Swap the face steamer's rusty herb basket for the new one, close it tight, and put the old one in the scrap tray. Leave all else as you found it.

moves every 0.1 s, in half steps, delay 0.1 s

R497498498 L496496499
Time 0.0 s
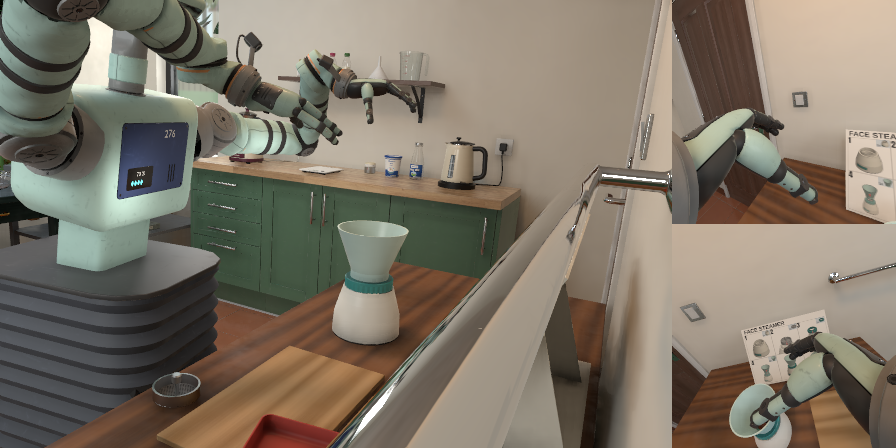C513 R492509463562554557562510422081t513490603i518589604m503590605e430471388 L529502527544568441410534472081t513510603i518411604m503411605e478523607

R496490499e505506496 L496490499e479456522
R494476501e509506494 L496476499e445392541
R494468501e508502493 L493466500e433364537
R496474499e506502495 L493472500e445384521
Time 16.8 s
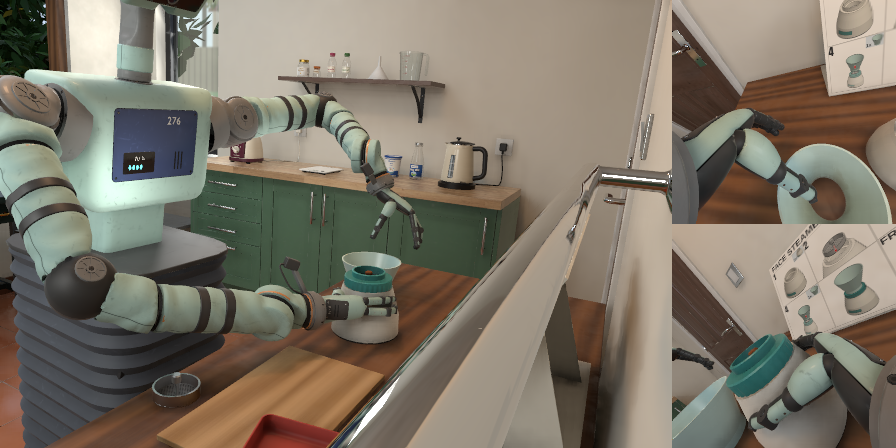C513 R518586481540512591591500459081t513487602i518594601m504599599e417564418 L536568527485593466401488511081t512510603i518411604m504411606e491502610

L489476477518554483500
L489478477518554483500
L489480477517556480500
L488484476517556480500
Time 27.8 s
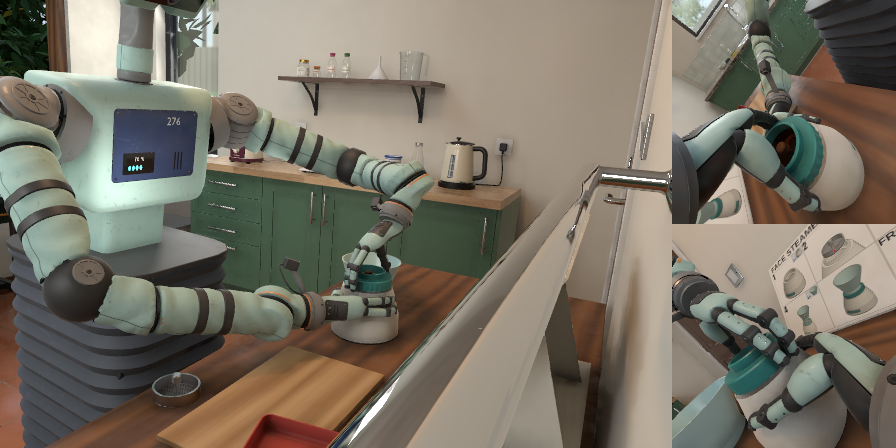C513 R518586481541512591591500459081t514487602i519594601m504599599e416565418 L520578483500600500580500560081t513517600i518404600m503404602e513535562

L497496500500610500500
L497494500502604501500
L498494499503594500500
L498496499501566498500
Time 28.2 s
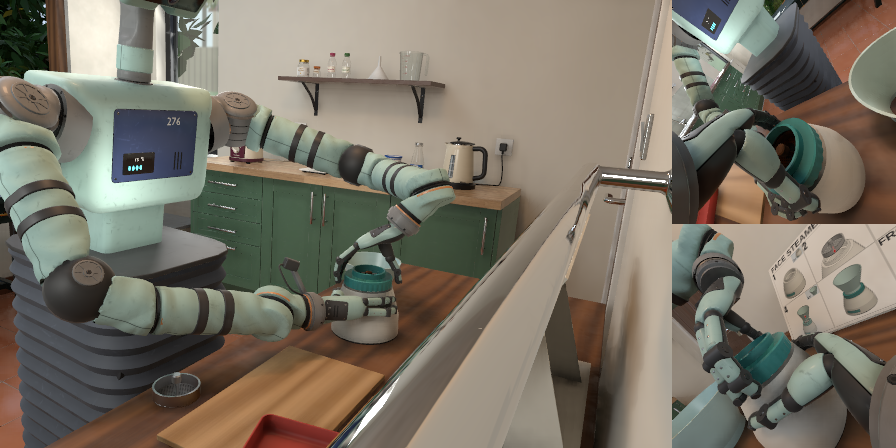C513 R518586481541512591591500459081t514487602i519594601m504599599e416565418 L520578483499600499599500487081t513517600i518404600m503404602e514530543

L499496502501530498500
hold
hold
hold
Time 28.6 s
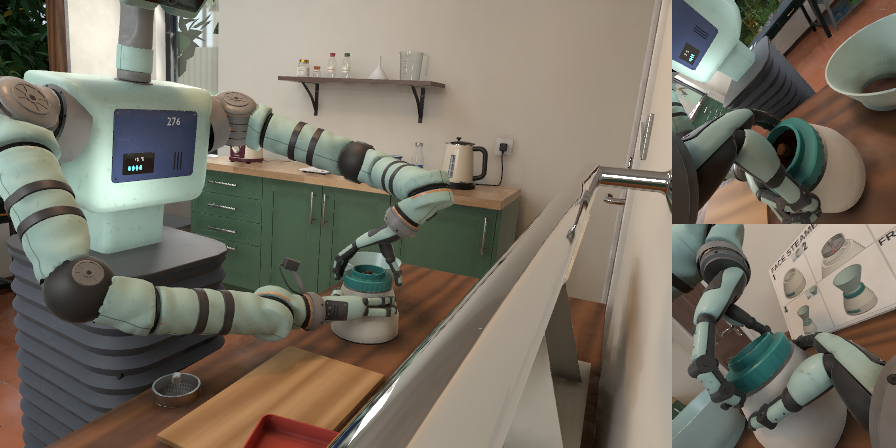C513 R518586480541512591591500459081t514487602i519594601m504599599e416565418 L520578483500600500597500474081t513517600i518404600m503404602e514529540

hold
hold
hold
L500498503
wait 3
L496496502t500496503i500504503m500505503
hold
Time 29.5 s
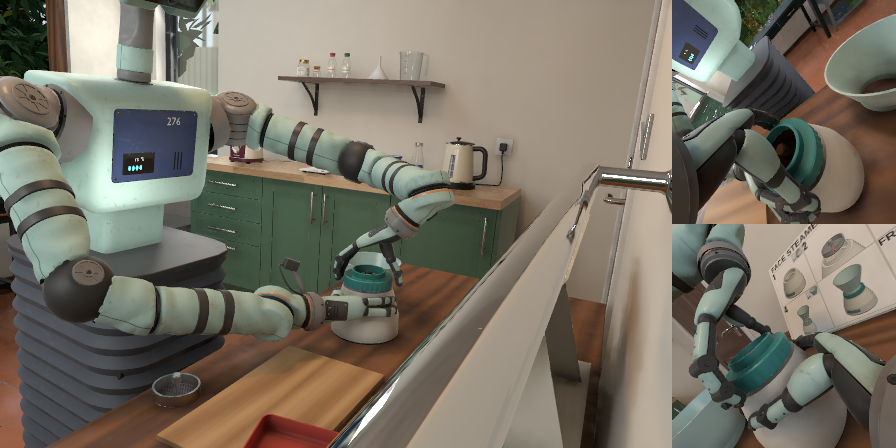C513 R518586481541512591591500459081t514487602i519594601m504599599e416565418 L520578483500600500597500474081t513517600i518404600m503404602e514529540

L497498500t500494503i500507504m500505503
L497498498500498500500t500492503i500508503m500505502
Lt500497501i500503501m500505501
L497498498500498500500m500505500
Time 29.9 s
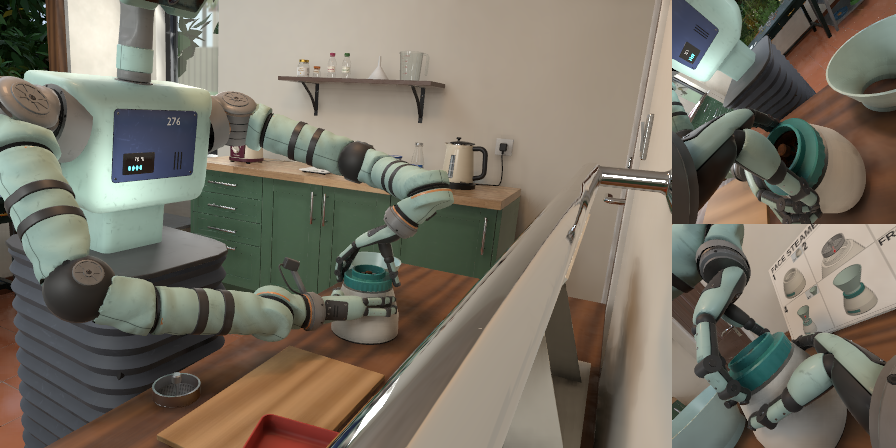C513 R518586481541512591591500459081t514487602i519594601m504599599e416564418 L519578483500600500597500475081t513514602i519409603m503411605e514529540

L497498498500494500500m500505500
L497498498500486500500t500497501m501500500
L498496499500468500500t500482504i499510503m500504501
L498496499500448500500t500465504i499521504m500510501
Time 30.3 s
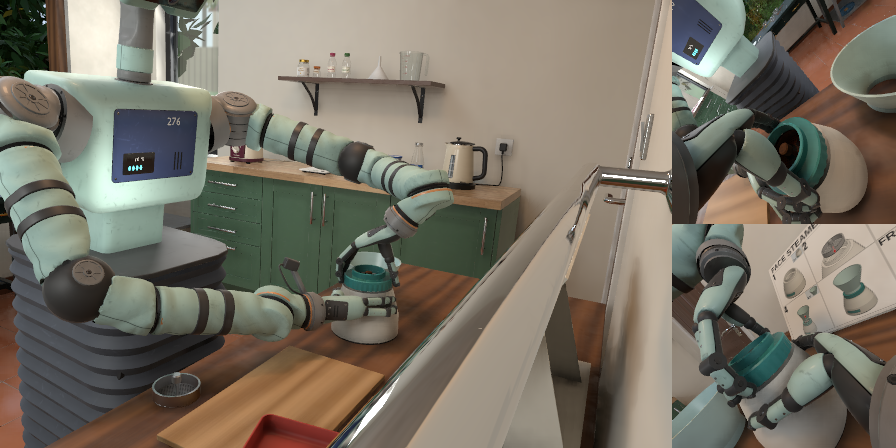C513 R518586481541512591591500459081t514487602i519594601m504599599e416565418 L519578482500600500599500483081t513514602i519409603m504413605e514530542

L497496500500422500500t501454501i498528504m500516500
L496498502500402500500
L496498502498392499500t502456501
L496498502497390500500t503455501e488508596
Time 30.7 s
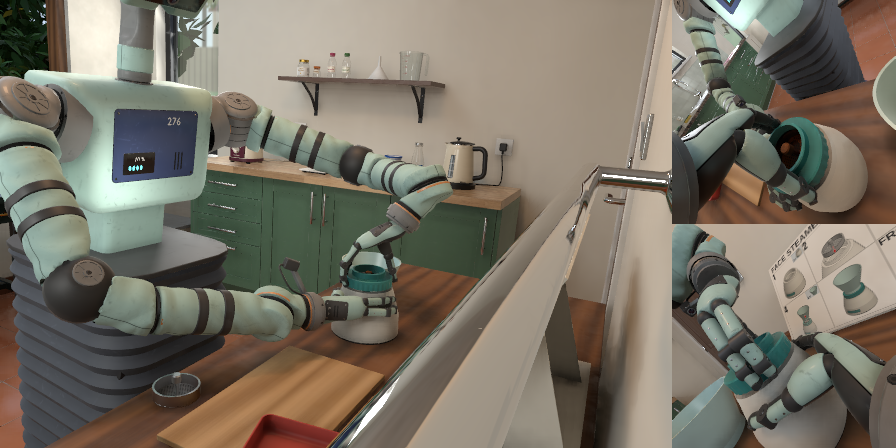C513 R518586481541512591591500459081t514487602i519594601m504599599e416565418 L520577482500600501590499544081t511511603i518413605m503415606e514533558

L494500501497390500500t504455501
L494500501497388500500
L494500501497390500500
Rt498539502i498477505 L493500500499390502500t506455501e490492540
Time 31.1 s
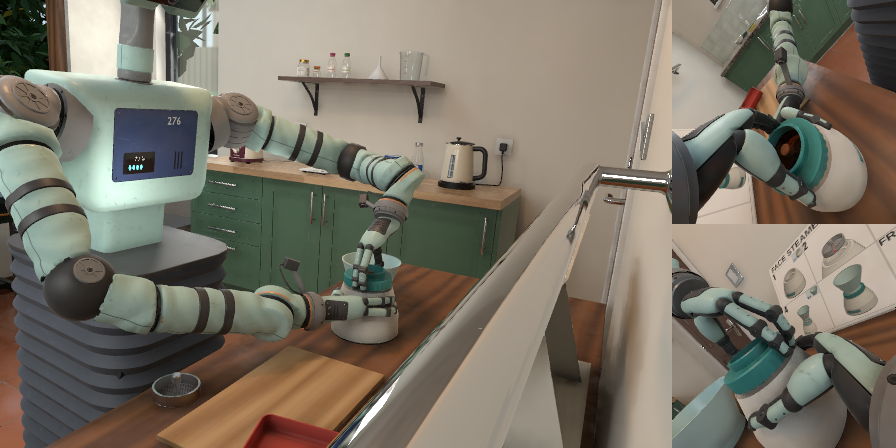C513 R518586481541512591591500459081t514487602i519594601m504599599e417564418 L520577482500600501527499596081t510511603i518413605m503415606e511531575

L493500500499390502500
L492500497498390499500
L492500497498390499500t508455501
L494500495498390499500
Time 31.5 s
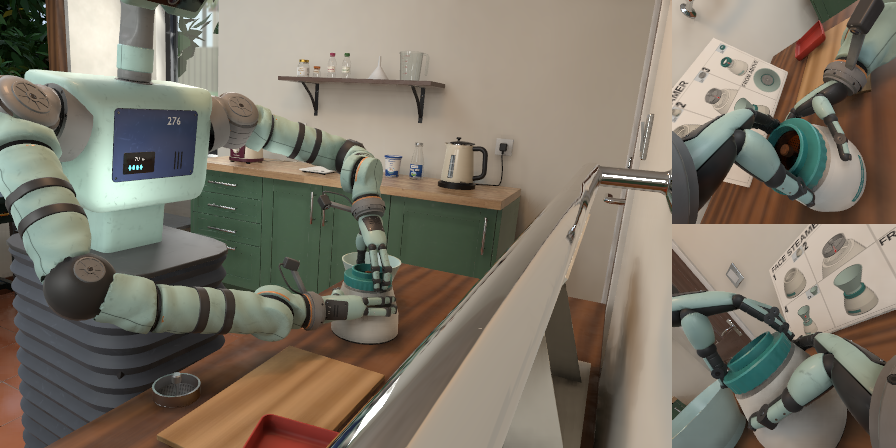C513 R518586481541512591591500459081t513487602i518594601m504599599e417564417 L520577483499600501447499585081t509511603i518413604m502415605e511533575

L494500495498388499500t510456501
L494500495500390497500
L494500495502400497500
L495500494502416497500t503456500i500527503m502514500
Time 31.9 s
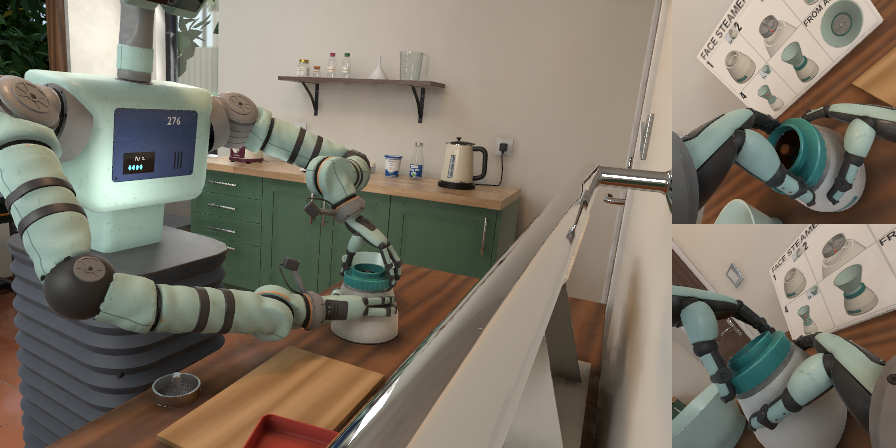C513 R518586481540512591591500459081t513487602i518594601m504599599e417564417 L519577483499600499404499528081t510510603i517412604m502414605e512537563

L498500493502450497500
L496498495502482497500
Lt508457501m501516500
hold
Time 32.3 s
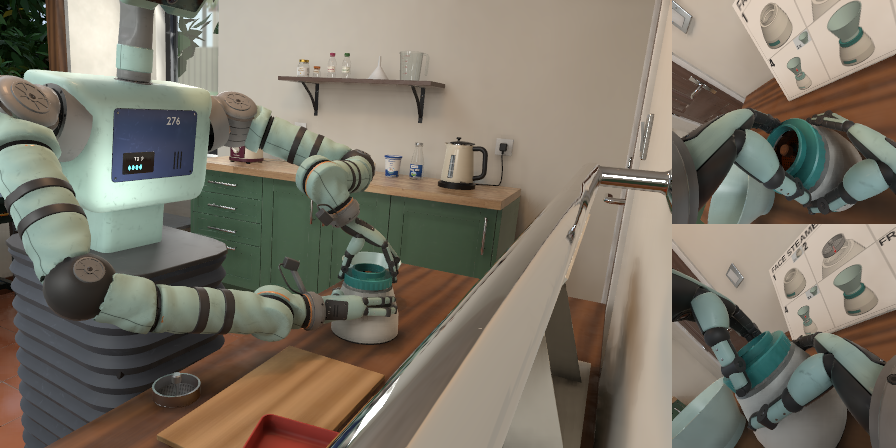C513 R518586481541512591591500459081t513487602i518594601m504599599e417564418 L519577482500600499401500488081t505509603i519412604m503413605e513535552

Lt508468503i498521503m500513500
L500500500t502489503i499507502m500504501
L500500503t499500500i501500500m500499500
L499498504501502498500t499500500i501499499m501498500
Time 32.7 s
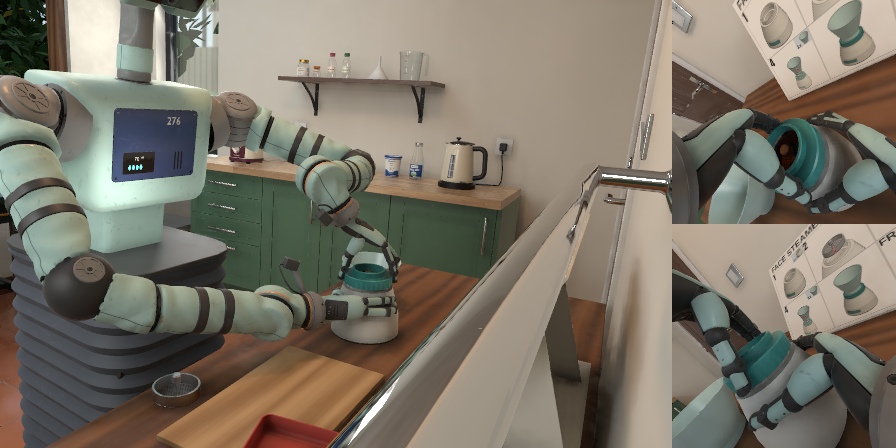C513 R518586481541512591591500459081t513487602i518594601m504599599e417564418 L519577483500600500401500488081t506511602i518411604m502413605e513535553

Lt499500500i500498499m500498500
L499498502500502500500t499500500i500498499m500497500
L499496502500502500500t500503499i500494497m500494498
L499496502500506500500t504507496i499491495m501493496
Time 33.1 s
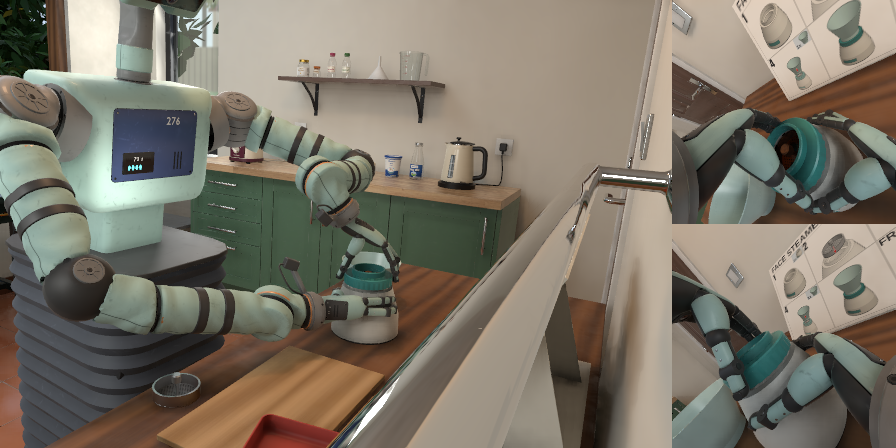C513 R518586481541512591591500459081t513487602i518594601m504599599e417564418 L519577483500600500401500489081t506513601i519408603m502410605e513535553

L499496502500516500500t506507496i499494496
L499498502500532500500t505504498i499498499
L499498502500550500500t503499500i500502501
L499498502500576500500t503498501i500503502
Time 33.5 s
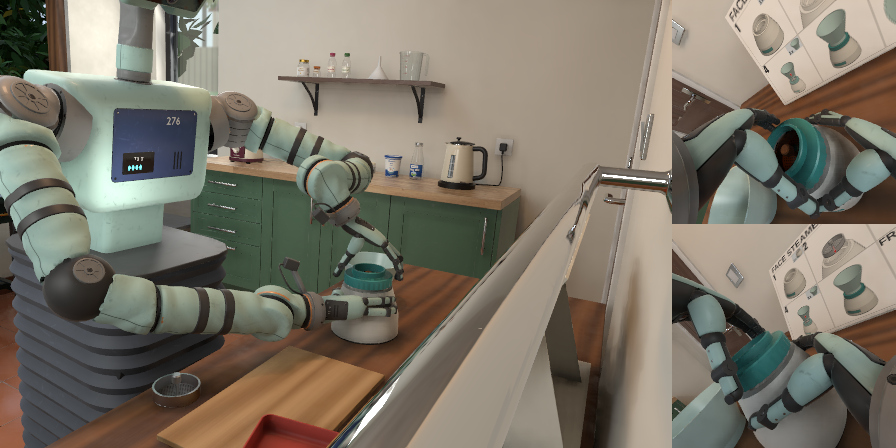C513 R518586481541512591591500459081t513487602i518594601m504599599e417564418 L519577483500600500400499502081t511519599i518402599m503404602e512537556

L499498502497598500500t501498501
L500498503497608500500
L500496503498612499500
L499496502497612500500
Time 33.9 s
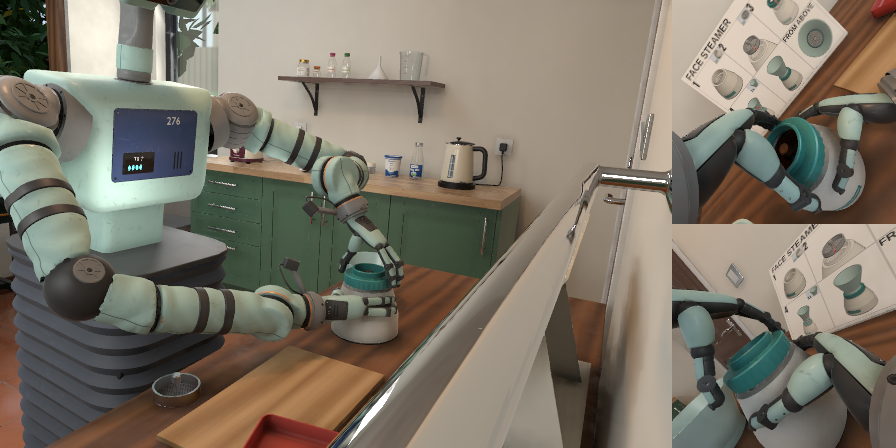C513 R518586481541512591591500459081t513487602i518594601m504599599e417564418 L519577483499600501424499565081t513518600i518404600m503403601e510537572

L499496502498610503500
L502496501499610502500
L503496500499610502500
L501494498498608503500
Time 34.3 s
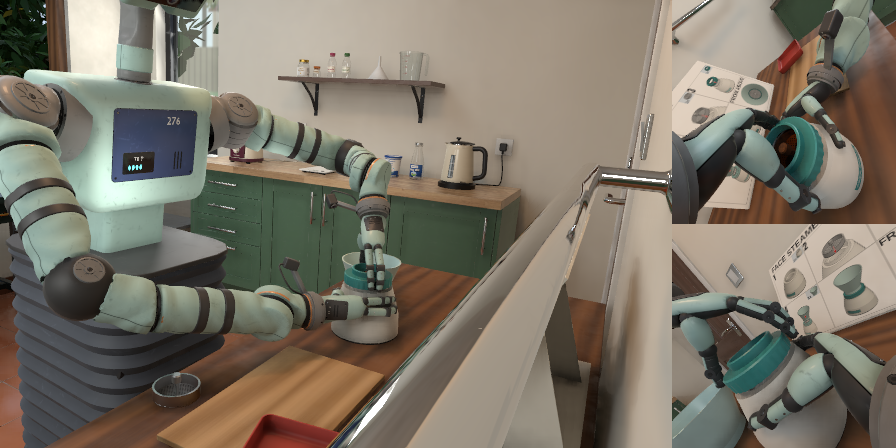C513 R518586481541512591591500459081t513487602i518594601m504599599e417564418 L519577483501600502497498600081t513517600i518404601m503403601e510531578

L498494499498610503500
L496496499500610503500
L496496499500610503500
L497496500500610503500
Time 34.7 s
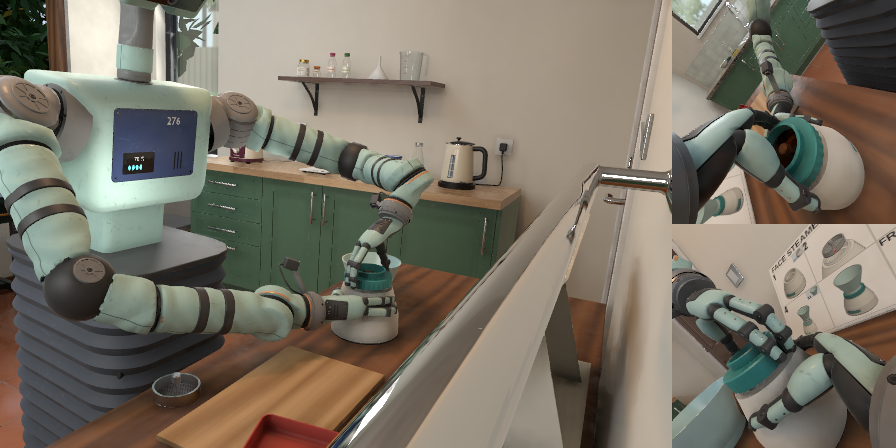C513 R518586481541512591591500459081t513487602i518594601m504599599e417564418 L520577483500600500579500562081t513517600i518404601m503403601e514532560

L498496499502610501500
L498496499501602498500
L497494500501586498500
L497494500503550500500
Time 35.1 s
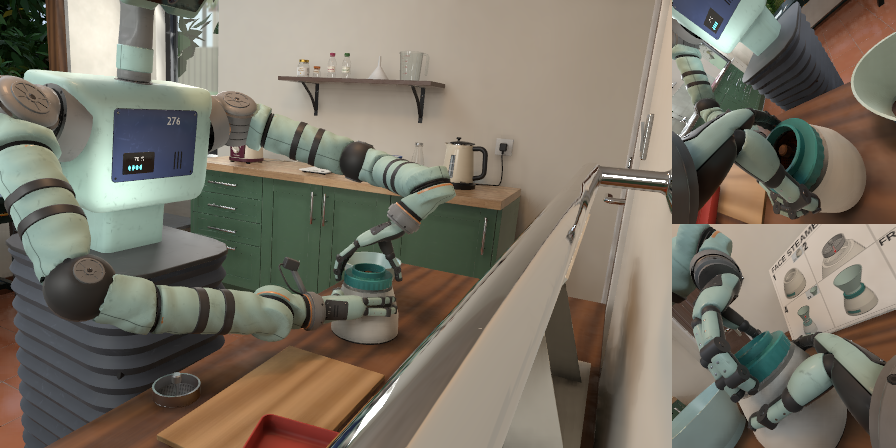C513 R518586481541512591591500459081t513487602i518594601m504599599e417564418 L520577483500600499599500489081t513517600i518404601m503403601e515528542

L497496500503518500500
Rt497539502i499478505m500486503
hold
Lt500498501i500502502m500503502
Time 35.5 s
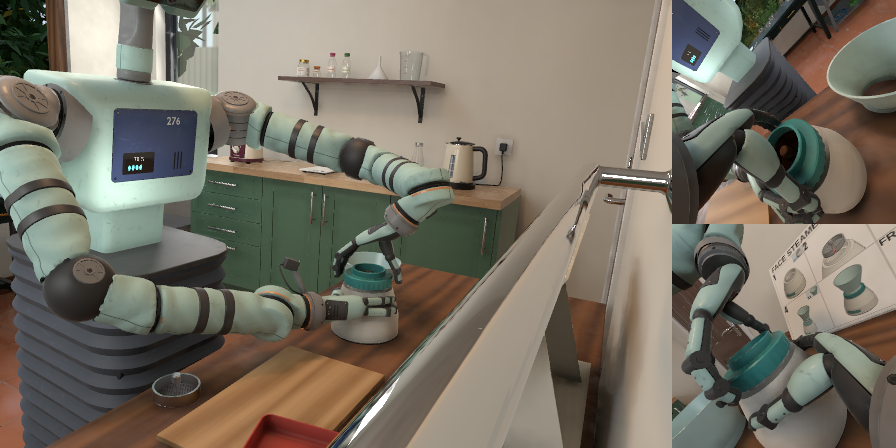C513 R518586481541512591591500459081t513487602i518594601m504599599e416564418 L519577483500600500597500474081t513517600i518404601m503403601e514527540

Lt500496502i500505503m500505503
L500498503i500507504m500505503
L500498503500498500500t500496502i500508503m500506502
Lt500496502i500502501m500506501
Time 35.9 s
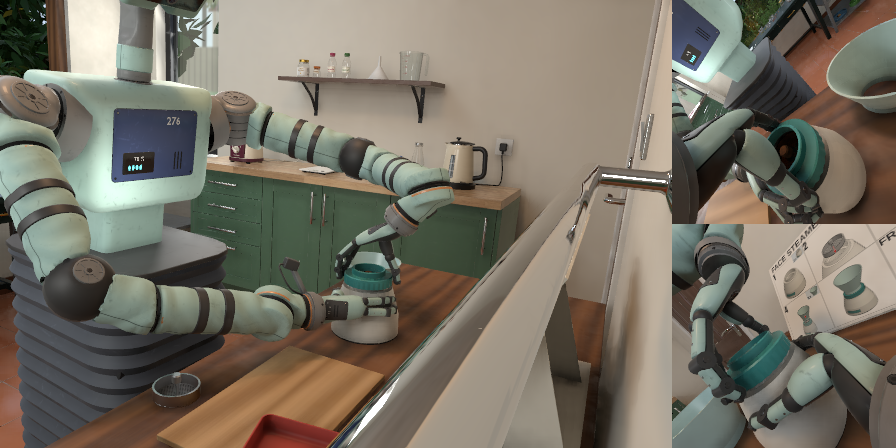C513 R518586481541512591591500459081t513487602i519594601m504599599e417564418 L519577483500600500597500474081t512514602i518409603m504409605e514527540

Lt500496502m500505501
L502498501498498499500t500501499m500505500
L500498500498492499500t501497501i499504501m500501500
L499498502500484500500t500490503i499508503m500503501
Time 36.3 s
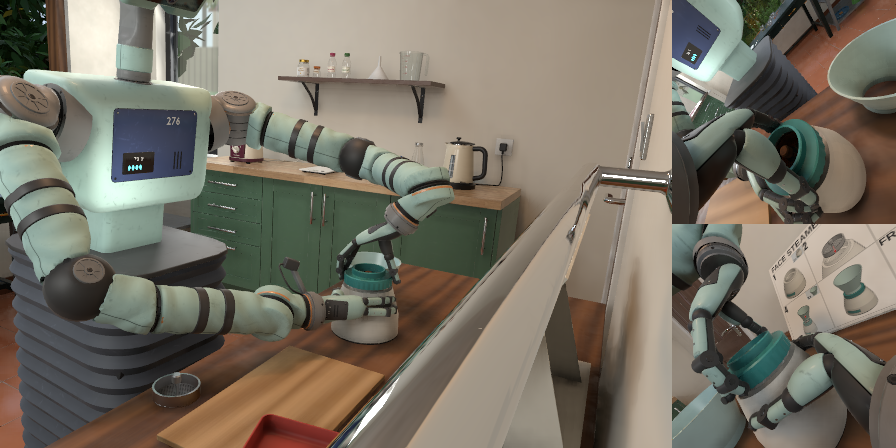C513 R518586481541512591591500459081t513487602i518594601m504599599e417564418 L519577483500600500597500477081t512514601i518409603m504412605e514527541

L500498503502468501500t500482505i499511504m500506501
L502496501500450500500t500481505i499512504m500507501
L499498502500424500500t501482504
L499500502500400500500
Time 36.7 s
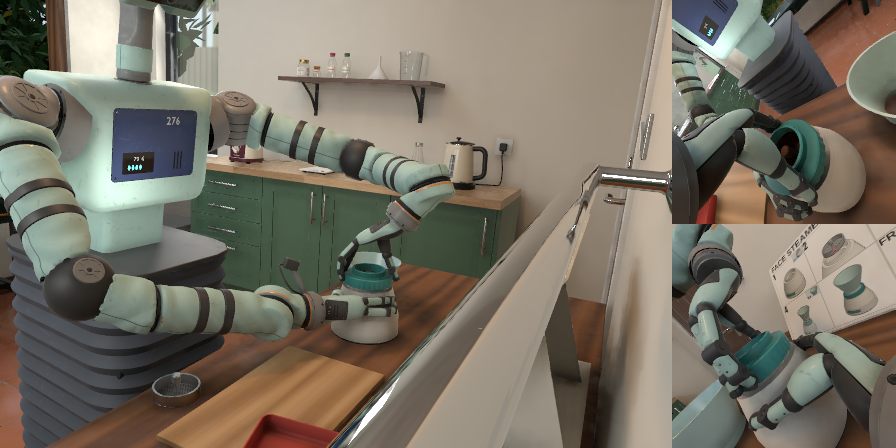C513 R518586481541512591591500459081t513487602i518594601m504599599e417564418 L519576483501600501599499515081t512511603i519410604m504413605e515529549

L502498501499390502500m500507500
L500498503497388500500
L500498503498388499500
L502498501498390499500
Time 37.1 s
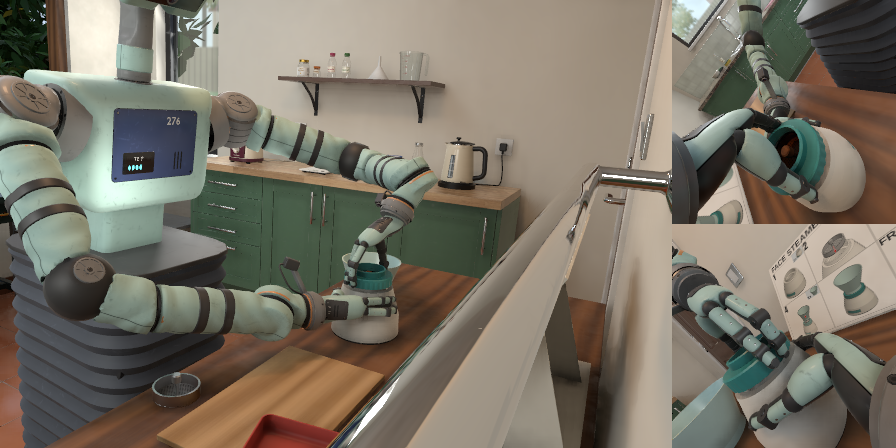C513 R518586481541512591591500459081t513487602i518594601m504599599e417564418 L519576483500600501555499583081t513510603i519410604m504413605e513531569

L502498501498390499500e486490559
Re500502503 L500498503497390500500
L498500503500390500500
L497500500500390500500
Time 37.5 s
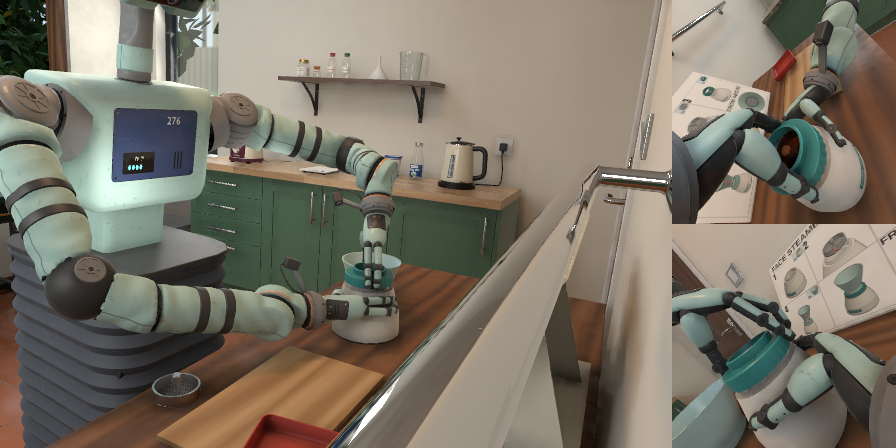C513 R518586481540512591591500459081t513487602i518595601m504599599e417564418 L520576483499600501476499597081t513510603i519410604m504413605e511529579

L499498502498388499500
L499498502500388497500
L499498502501388498500
L497498500501390498500
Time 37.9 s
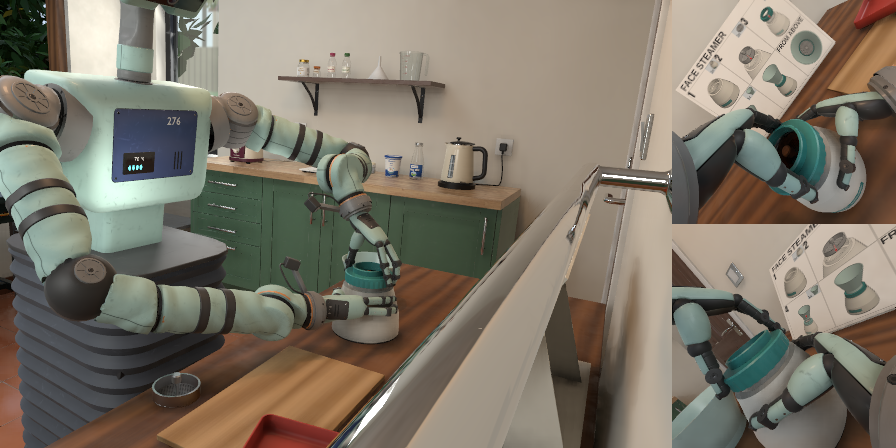C513 R518586481540512591591500459081t513487602i519594601m504599599e417564418 L520576483499600500418499557081t513510603i519410604m504413605e511532573

L498498499501398498500t498485503i499513503
L498496499501414498500
L497492500502446497500
L497486500504478498500
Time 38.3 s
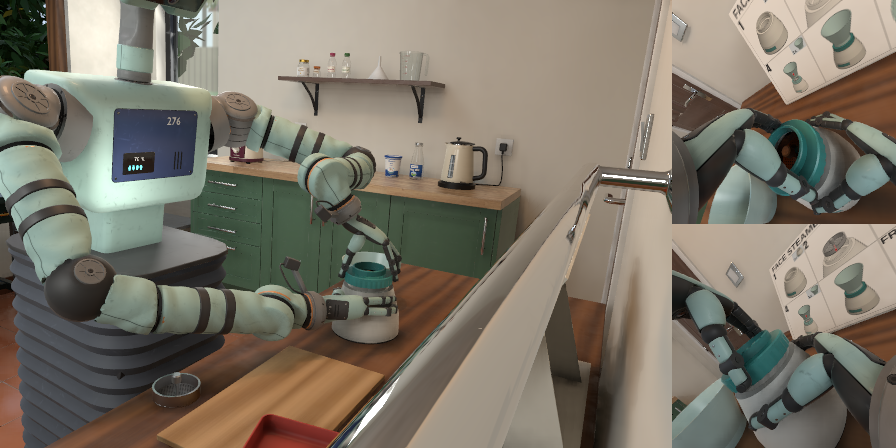C513 R518586481540512591591500459081t513487602i519594601m504599599e417564418 L520576483500600499401500488081t512511603i519412604m504413605e514532553

L497488500503494500500
L499492502500498500500i499509503
hold
hold
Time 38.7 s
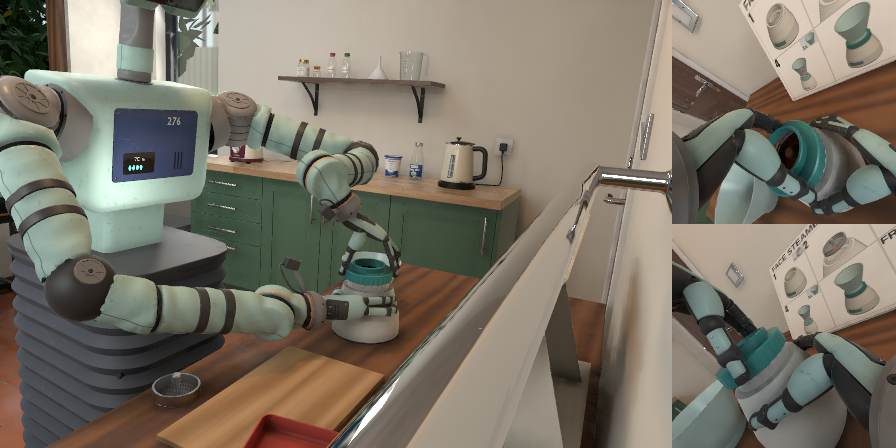C513 R518586481540512591591500459081t513487602i519594601m504599599e417564418 L520574483500600500401500485081t511511603i519411604m503413605e515530552

hold
Lt501483504i498511503
hold
L496498499
Rt498538502
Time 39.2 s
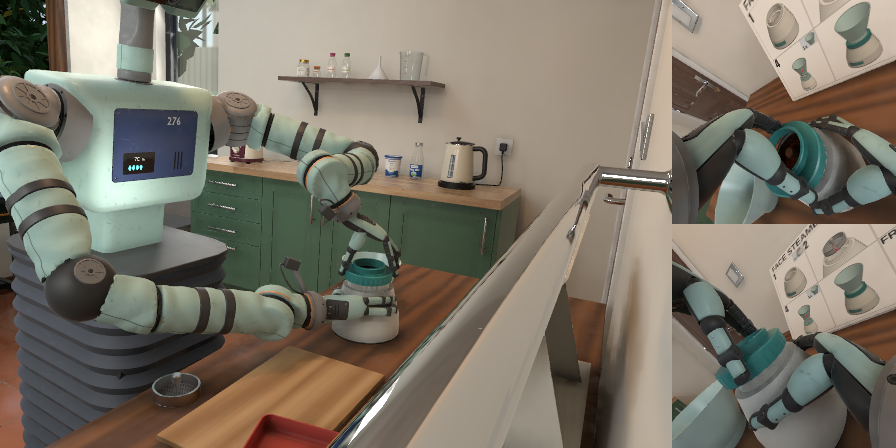C513 R518586481540512591591500459081t513487602i519594601m504599599e417564418 L520574483500600500401500485081t512512603i518412605m503414605e515530552

hold
hold
Rt499519503i499489503m500493502 L498486499t501484504i499509503
Rt499500500i500500501m500500501 L500472500t501485503i499508502m501505501
Rt500499499i500501499m500501499 L502454504t501486503
